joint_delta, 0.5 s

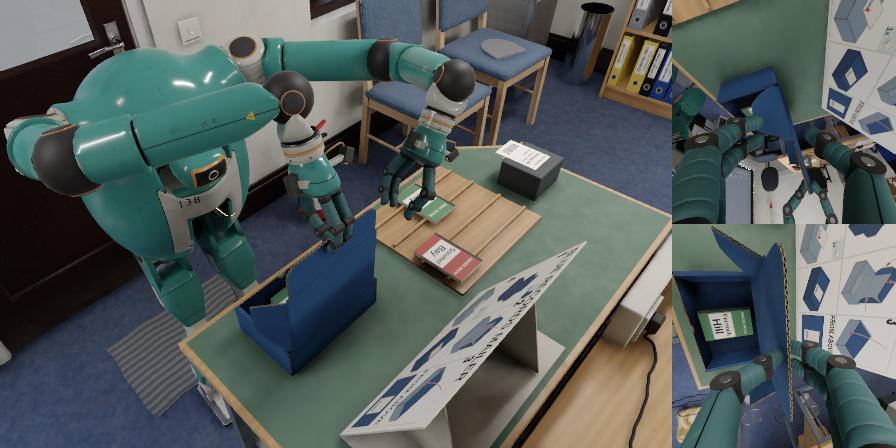R joints 119 35 -79 74 96 -88 64, 553 -3 283, 31 -1 -95, 95 1 31, 2, tips 0 -9 146, 12 9 147, -12 10 147. L joints 84 61 -50 76 -65 86 17, 548 176 237, 2 -57 -82, 94 -26 20, 44, tips 0 31 145, 12 -30 147, -12 -30 147. Torso joints 479. Base. Camera 971 -379 847, -53 49 -69, 70 71 -4

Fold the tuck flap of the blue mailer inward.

R514555473675425556627498t500516492i500486494m500489495 L499498499497500500499499t500500500i500500500m500500500 B500500500
